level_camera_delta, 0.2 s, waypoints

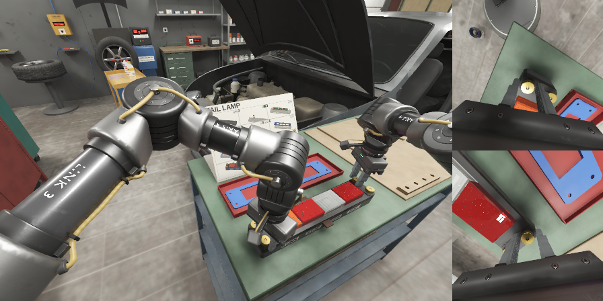R 475 492 499, 0 100 0, 7 0 100, 34. L 105 492 270, 0 100 0, -65 0 76, 34. Base. Camera 556, 0 59 81, 100 0 0

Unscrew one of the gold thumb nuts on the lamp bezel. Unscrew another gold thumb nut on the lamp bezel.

R500500500500523500500 L499500499500523500501 B500500500
